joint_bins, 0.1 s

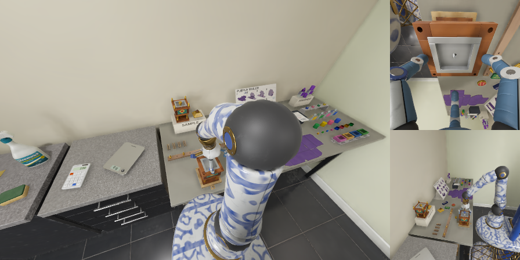R joints -27 4 -29 136 -21 41 42, 356 -73 161, 1 -26 -96, 88 -45 14, 110, tips 0 -65 146, 56 32 146, -52 30 147. Torso joints 582. Base. Camera 18 129 759, 69 -19 -70, -27 -96 0

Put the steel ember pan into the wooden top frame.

128 128 128 128 128 128 128 164 128 128 128 128 128 128 128 128 128 128 128 128 128
